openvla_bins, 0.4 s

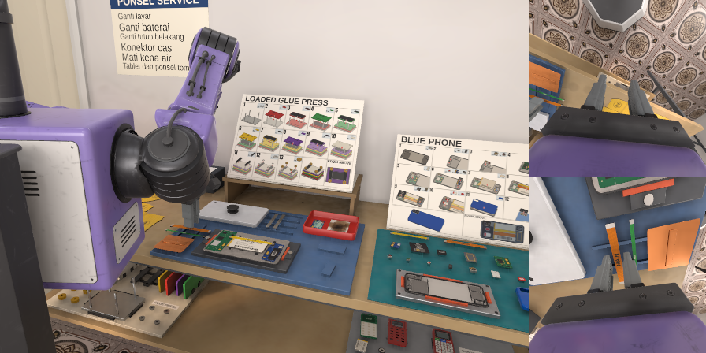R -212 128 1121, -2 95 32, -32 30 -90, 22. L -456 89 929, -1 95 32, -100 -2 2, 40. Camera 527, 1 -95 -32

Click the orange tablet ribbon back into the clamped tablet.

128 133 129 127 128 128 60 128 128 128 128 128 128 109
